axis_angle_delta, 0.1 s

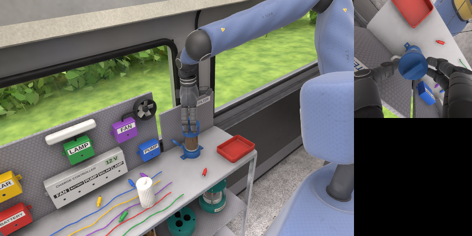R 588 -49 157, 0 -2 -100, -73 69 -2, 64, tips 0 -45 173, 15 41 174, -15 43 175. Camera -15 420 676, 70 -47 -54, -59 -80 -7

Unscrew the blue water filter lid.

position: -0.1 0.2 0.2; rotation: 0.06 0.02 1.00 25.0; gripper: 5.0; thumb: 0.0 2.7 -0.6; index: 0.0 -1.9 -0.5; middle: 0.0 -2.2 -0.6
